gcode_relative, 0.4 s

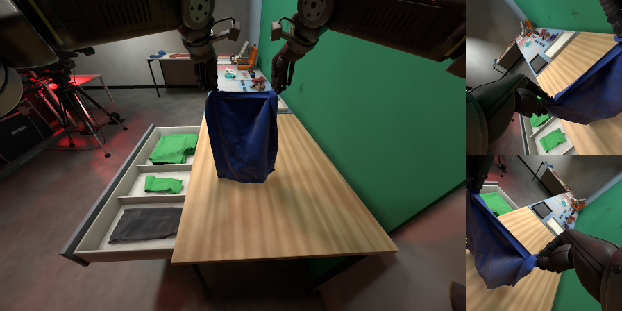R 598 -155 543, 0 0 -100, 99 13 0, 0, tips 13 38 104, 19 44 106, 3 41 107, -10 39 103, -23 40 92. L 597 30 543, 0 0 -100, -100 8 0, 0, tips 14 -45 102, 19 -50 107, 4 -31 99, -11 -38 103, -23 -40 92. Base. Head -3 40. Camera 139 -5 683, 76 -4 -65, -5 -100 0

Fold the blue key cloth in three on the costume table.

T1 G91 G1 X5.1 Y6.4 Z1.2 A0.1 B0.1 C10.3 S0.5
T2 G91 G1 X4.7 Y5.5 Z1.2 A-0.1 B0.0 C2.2 S0.0
